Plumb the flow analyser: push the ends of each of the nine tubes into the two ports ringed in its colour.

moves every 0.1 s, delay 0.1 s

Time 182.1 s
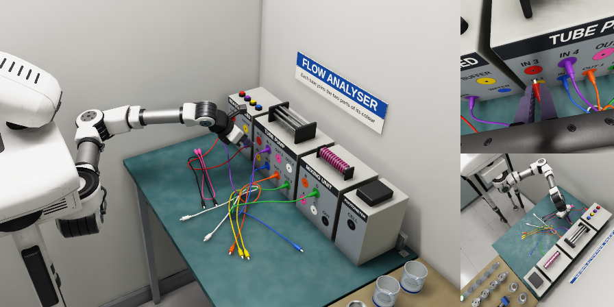C536 R516725576562571535549500413010e390696556

R500500500
R501500500
R503499500499501500500
R504497501499502501500
R506497503
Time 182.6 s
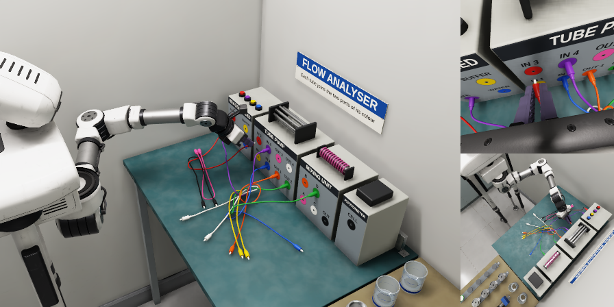C536 R517724576562571534549500413010e391696556

R508499504
R508500504
R508500504
R508500506501500499500
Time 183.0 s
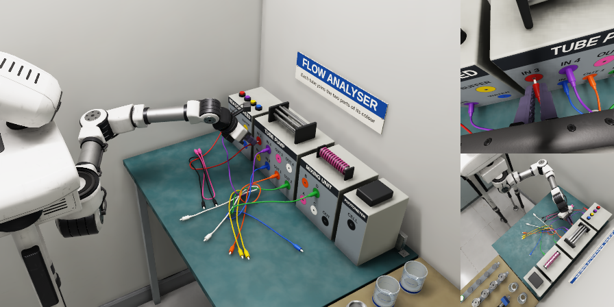C536 R520724577562571533547500412010e394695556

R512500509502500497500
R516500511503500495500
R520501513504500494500e509504501
R521503511e508505501
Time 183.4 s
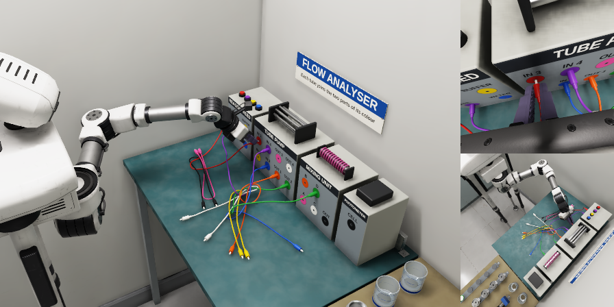C536 R520723578561572533547500412010e395695556

R516506508e507506501
R511506505501500496500e504506501
R507505503501500498500
R504505501500500499500
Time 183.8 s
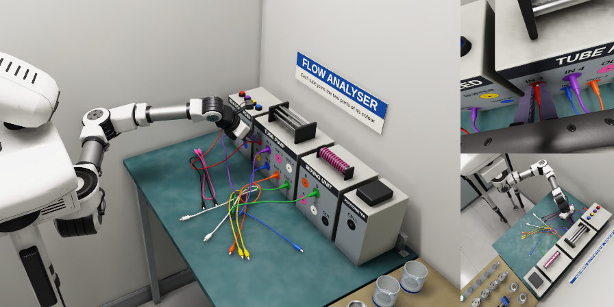C536 R522723579562571534548500412010e396695556

R501505499499500500500
hold
R501504499
hold
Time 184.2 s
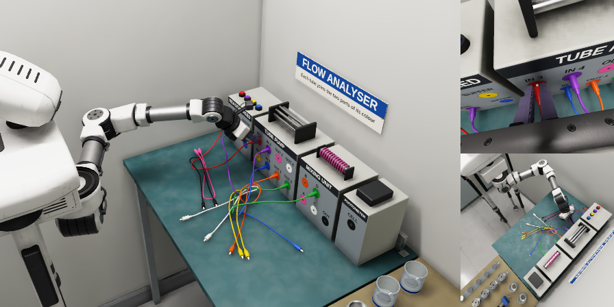C536 R522723579562571534548500412010e395695556

hold
R501502499500501501513
hold
hold
hold
